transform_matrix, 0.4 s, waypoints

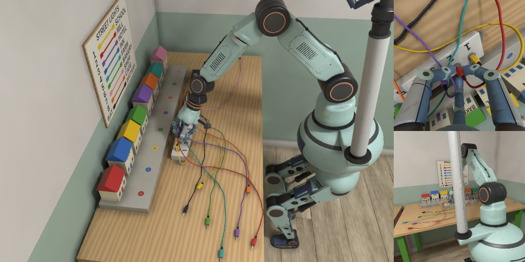R 545 121 821, 34 24 -91, 78 46 41, 18, tips 0 -17 146, 15 8 146, -15 9 146. Base. Camera 327 1078 1790, 11 -71 -69, -99 -13 -2
matrix: -0.522 0.783 0.338 0.545 0.852 0.465 0.241 0.121 0.031 0.414 -0.910 0.821; gripper: 0.018; thumb: 0.000 -0.017 0.146; index: 0.015 0.008 0.146; middle: -0.015 0.009 0.146
base: 0.000 0.000 0.000

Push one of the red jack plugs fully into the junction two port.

matrix: -0.507 0.857 0.094 0.548 0.862 0.503 0.066 0.123 0.009 0.114 -0.993 0.822; gripper: 0.023; thumb: 0.000 -0.020 0.147; index: 0.017 0.010 0.147; middle: -0.017 0.009 0.147
